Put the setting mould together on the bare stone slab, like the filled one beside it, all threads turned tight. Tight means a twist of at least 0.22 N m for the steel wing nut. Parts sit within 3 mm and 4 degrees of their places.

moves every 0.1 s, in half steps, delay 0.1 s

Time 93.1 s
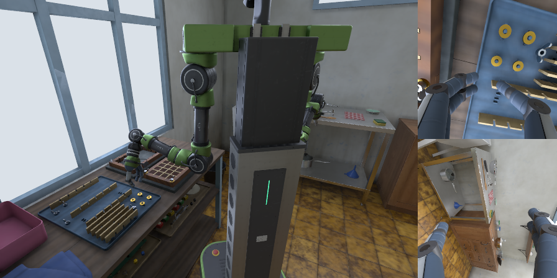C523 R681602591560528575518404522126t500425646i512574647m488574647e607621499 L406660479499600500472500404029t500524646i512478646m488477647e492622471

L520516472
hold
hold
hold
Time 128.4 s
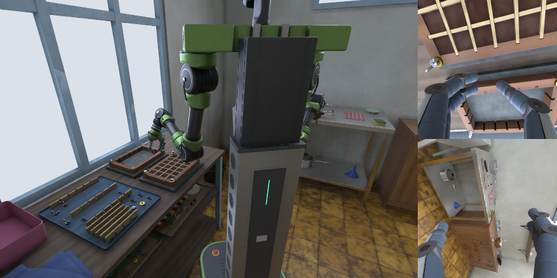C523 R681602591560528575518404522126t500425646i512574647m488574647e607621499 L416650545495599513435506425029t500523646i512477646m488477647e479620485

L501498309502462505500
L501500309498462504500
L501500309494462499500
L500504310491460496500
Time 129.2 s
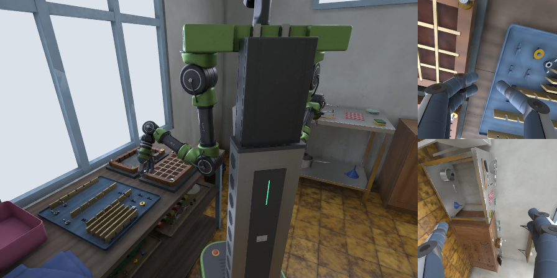C523 R681602591560528575518404522126t500425646i512574647m488574647e607621499 L416652482495600504473503404029t500523646i512477646m488477647e501621467

L499560343490470488500
L500556377494476495500
L499544415496484498500
L500528451497490501500
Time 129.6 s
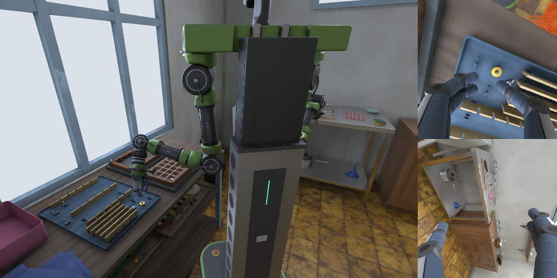C523 R681602591560528575518404522126t500425646i512574647m488574647e607621499 L417661460500600501488501401029t500523646i512477646m488477647e503621470

L499516475
hold
hold
hold
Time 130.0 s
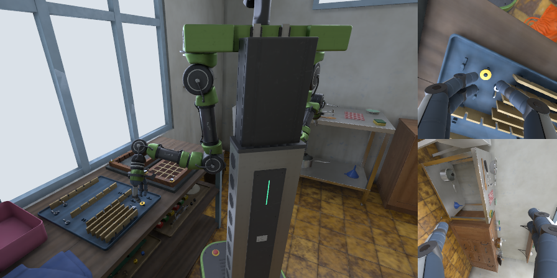C523 R681602591560528575518404522126t500425646i512574647m488574647e607621499 L417663457499600500490500400029t500523646i512477646m488477647e504621471

hold
L500508500
L501516498501500498500
L501526498
L499534497
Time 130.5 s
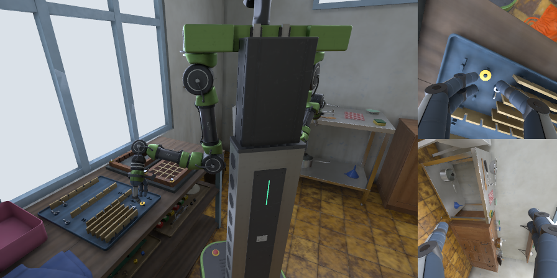C523 R681602591560528575518404522126t500425646i512574647m488574647e607621499 L417664457500600500490500401029t500523646i512477646m488477647e504621471

L498540499
L499540497
L501530498
L501520498
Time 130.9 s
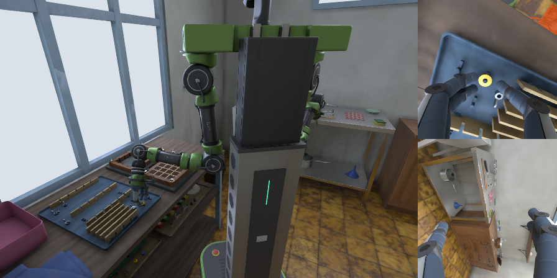C523 R681602591560528575518404522126t500425646i512574647m488574647e607621499 L416671457500600500490500401029t500523646i512477646m488477647e504621471

hold
hold
hold
Lt500494499i500504500m500506499
hold
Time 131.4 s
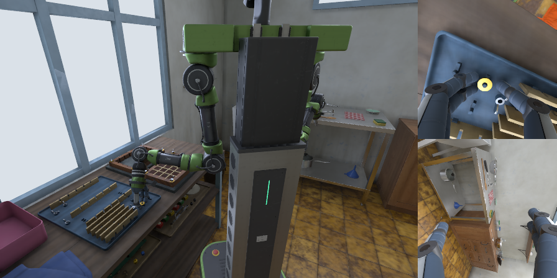C523 R681602591560528575518404522126t500425646i512574647m488574647e607621499 L417672457500600500490500400029t500523646i512477646m488477647e504621471

Lt500494500m500506500
Lt500495500i500504500m500505500
Lt500496500i500504500m500499500
Lt500495500
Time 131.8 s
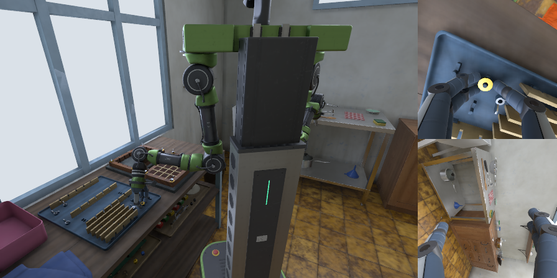C523 R681602591560528575518404522126t500425646i512574647m488574647e607621499 L417672457500600500490500401017t500516646i512482646m488482647e504621471

Lt500499499i500499500m500502499
Lt500494497i500504498m500507498
Lt500489495i500509497m500511497
Lt500486494i500513496m500513496
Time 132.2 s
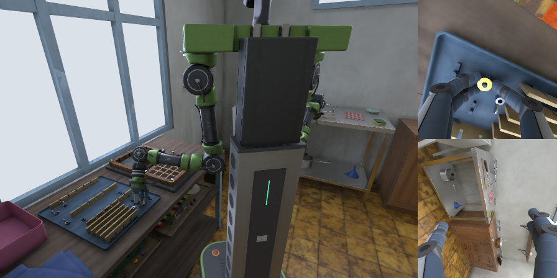C523 R681602591560528575518404522126t500425646i512574647m488574647e607621499 L417672457500600500490500400015t500514645i512482646m488482646e504621471

L499498497t500490496i500510497m500511497
L499492497t500492497i500508497m500509497
L499488497
L498486499
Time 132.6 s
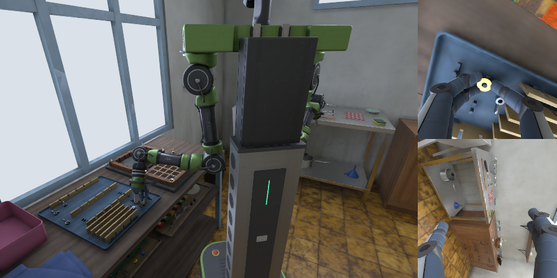C523 R681602591560528575518404522126t500425646i512574647m488574647e607621499 L417672457500600500490500401013t500513644i512483646m488483647e504621471

L498488499
hold
L501496498
hold
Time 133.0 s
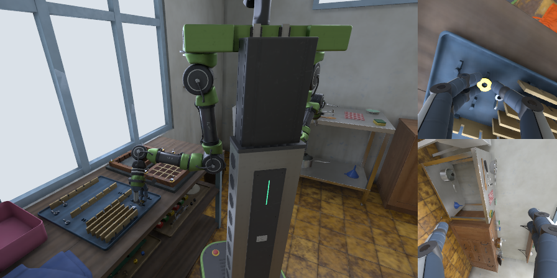C523 R681602591560528575518404522126t500425646i512574647m488574647e607621499 L416670457500600500490500401013t500513644i512483646m488483646e504621471

hold
hold
L497488510500504500500
L492472525500510500500
L483440556500524500500
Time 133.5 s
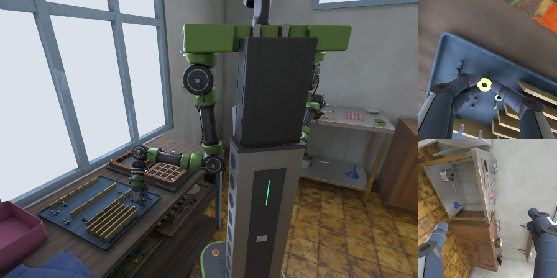C523 R681602591560528575518404522126t500425646i512574647m488574647e607621499 L416669458500600500489500401013t500513644i512483646m488483646e504621470

L476412590500538500500
L465394630501554498500
L458390658503564499500t500491497i500509497m500509497
L456412676504572497500t500490496i500510497m500511497
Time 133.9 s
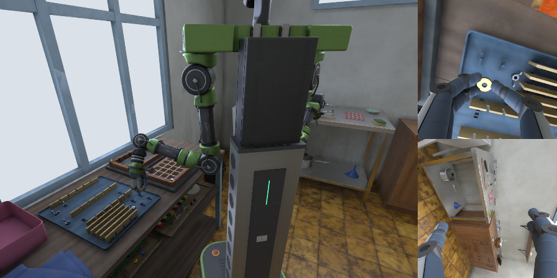C523 R681602591560528575518404522126t500425646i512574647m488574647e607621499 L412655474500600499467499406013t500513644i512483646m488483646e496622469

L453438686504574497500t500488495i500511496m500512496
L454466689504576497500m500511496
L451484690503578499500
L451496690503578499500
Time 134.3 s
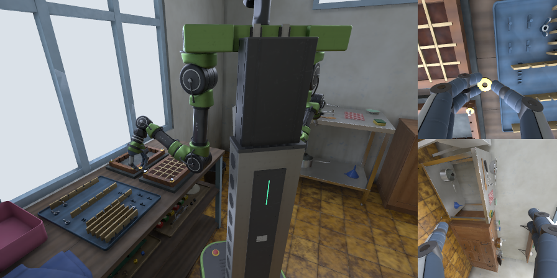C523 R681602591560528575518404522126t500425646i512574647m488574647e607621499 L404645504501600500431501427012t500513645i512484646m488484646e482621477

L451498690503578499500
L451500690504578497500
L451500690504578497500
L451500690504578497500
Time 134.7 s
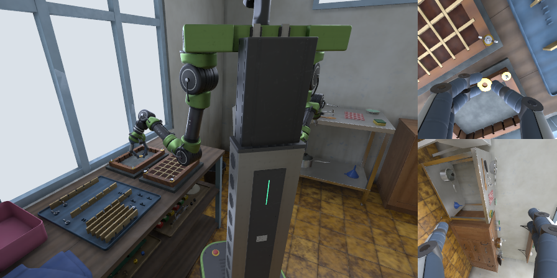C523 R681602591560528575518404522126t500425646i512574647m488574647e607621499 L396645536503600499407502464012t500513645i512484646m488484646e469618490

L451500690505578498500
L451498690504578500500
L451498690503578499500
L452498688503576499500
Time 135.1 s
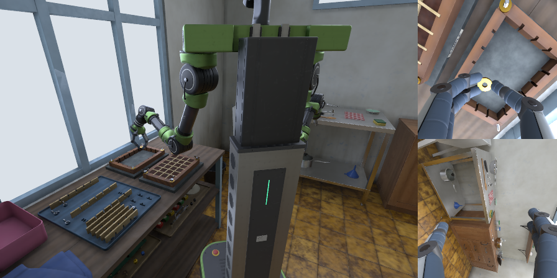C523 R681602591560528575517404522126t500425646i512574647m488574647e607621499 L387645567504600498400504508012t500513645i512484646m488484646e458609507

L452498684503574499500
L457498664504568500500
L464498641504558500500
L473498600504542500500
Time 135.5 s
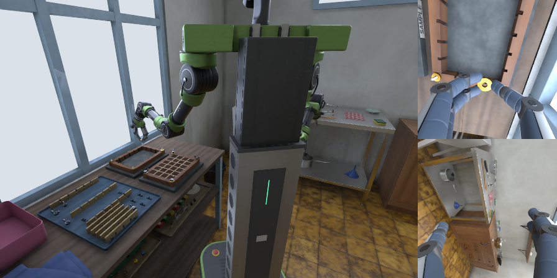C523 R681602591560528575517404522126t500425646i512574647m488574647e607621499 L380645597504600496412505548012t500513645i512484646m488484646e446592525

L482498565504526500500
L489498530502514501500
L495498511502506501500
L499498502t500493497i500507497m500507497
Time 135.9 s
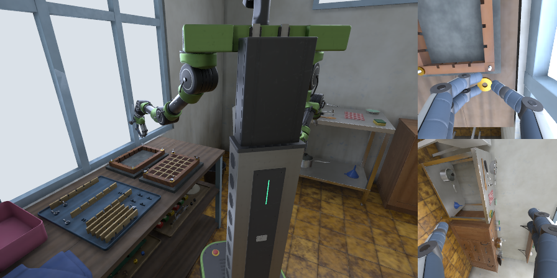C523 R681602591560528575517404522126t500425646i512574647m488574647e607621499 L376645608503600496421505561012t500513645i512484646m488484646e442583531

hold
hold
Lt500492497i500507498
hold
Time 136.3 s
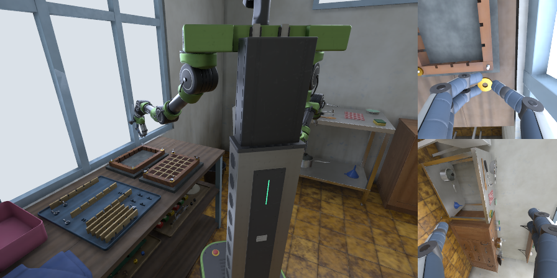C523 R681602591560528575517404522126t500425646i512574647m488574647e607621499 L376645608503600497421504561013t500514645i512484645m488484646e442583531

L502496496
hold
L504496497
hold
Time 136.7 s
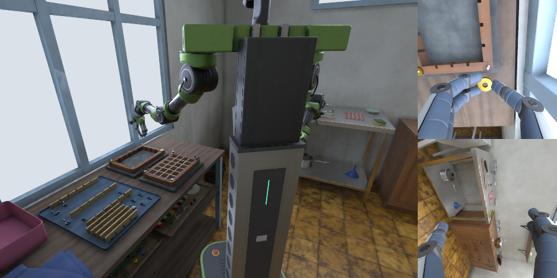C523 R681602591560528575517404522126t500425646i512574647m488574647e607621499 L376645608503600497421504561013t500514645i512484646m488484646e442583531

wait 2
R501500498 L501498498
R501510498e501510503 L501508498e499506502
R501526498e501528503 L501524498e499524502
R501544498e501544503 L502542496e499542502
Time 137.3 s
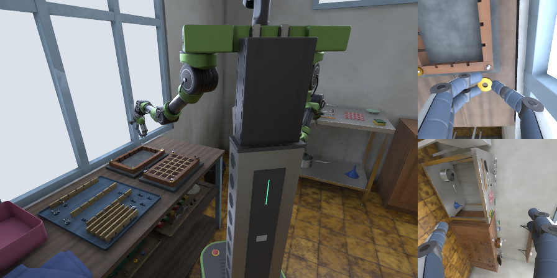C523 R681603591560528575518404522126t500425646i512574647m488574647e607622499 L377647608503600497421504561013t500514645i512484646m488484646e442585531

R501550498e501552503 L501550498e499550502
R501546498e501548503 L501544498e499546502
R501530498e501534503 L501528498e499530502
hold
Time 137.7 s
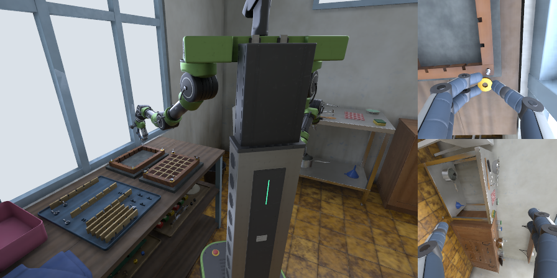C523 R680611591560528575517404522126t500425646i512574647m488574647e607630499 L377654608503600497421504561013t500514645i512484646m488484646e442593531

hold
hold
L496504494501500503500
L492508489503500504500
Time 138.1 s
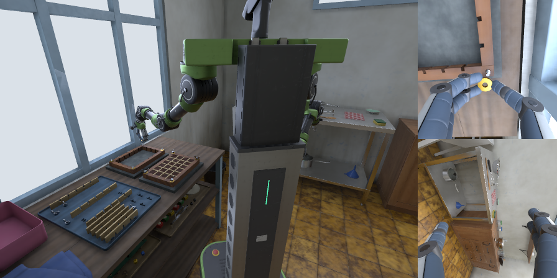C523 R681611591560528575517404522126t500425646i512574647m488574647e607631499 L376655608503600497421504561013t500514645i512484646m488484646e442593531

L490512488
L492512489
L495512493
L498512495
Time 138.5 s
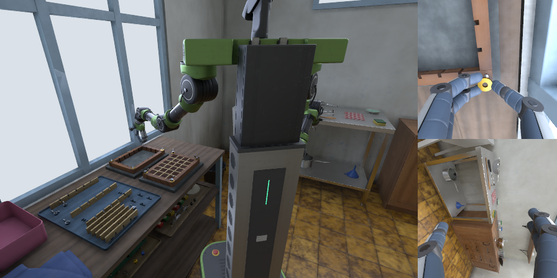C523 R680611591560528575517404522126t500425646i512574647m488574647e607631499 L375657607502600498421503561013t500514645i512484646m488484646e442595530

L499508497
L501506498
L501506498
hold
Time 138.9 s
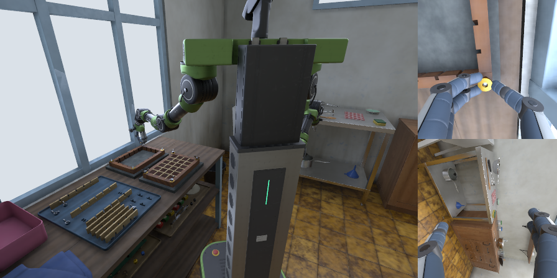C523 R680612591560528575517404522126t500425646i512574647m488574647e607631499 L375659607502600498421503561013t500514645i512484646m488484646e442594530

L501502498
hold
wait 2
L502504496
L502508496t500494498i500505498m500505498
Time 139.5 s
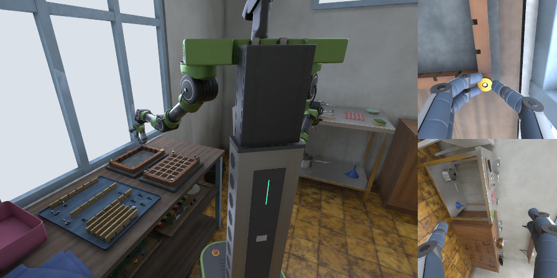C523 R680611591560528575517404522126t500425646i512574647m488574647e607631499 L375659607502600498421502561013t500514645i512484646m488484646e442594530

L502508496t500498499i500502499m500502499
Lt500501500i500499500m500499500
L501500498t500502500i500498500m500498500
Lt500503500i500497500m500497500
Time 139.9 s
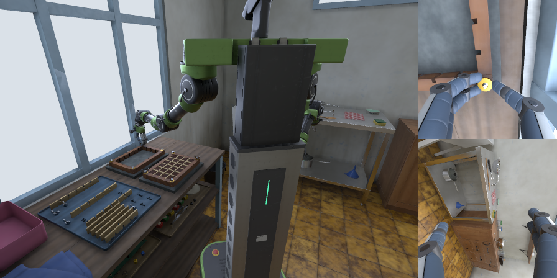C523 R680612591560528575517404522126t500425646i512574647m488574647e607631499 L375661607502600498421503561016t500516645i512483646m488483646e442594530

Lt500504500i500496500m500496500
Lt500507500i500494500m500494500
Li500497500m500496500
hold
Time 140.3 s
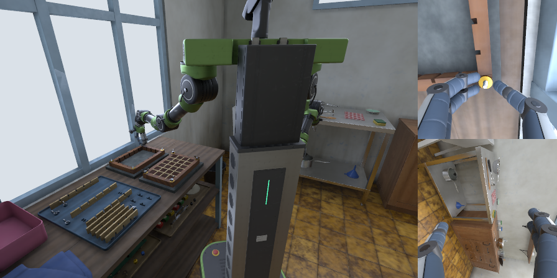C523 R680612591560528575517404522126t500425646i512574647m488574647e607631499 L375661607502600498421502561025t500521645i512478646m488478646e442594530

hold
Li500500501
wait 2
R501496498 L501492498
R501482498e500482500 L501480498e499478502
R501464498e500464500 L501462498e499460502
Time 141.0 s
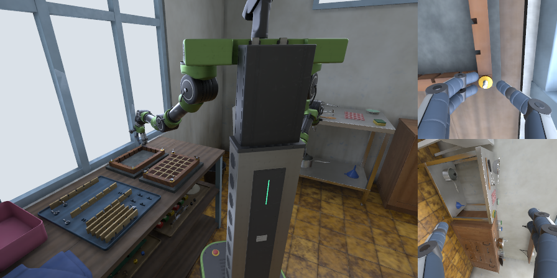C523 R680611591560528575517404522126t500425646i512574647m488574647e607630499 L375661607502600498421502561029t500524645i512477647m488477646e442594530

R501450498e500448500 L501448498e499446502
R502448496e500446500 L502446496e499442502
R502458496e500456500 L502456496e499454502
hold
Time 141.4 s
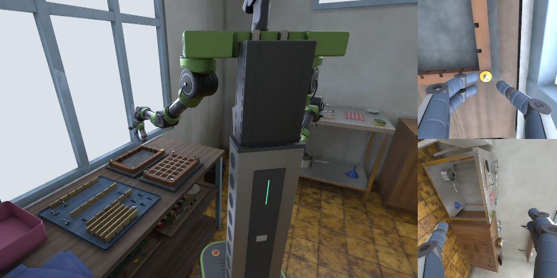C523 R680603591560528575517404522126t500425646i512574647m488574647e607622499 L374653607502600498421502561029t500524645i512477647m488477646e442585530

hold
hold
hold
L501490494500492500500
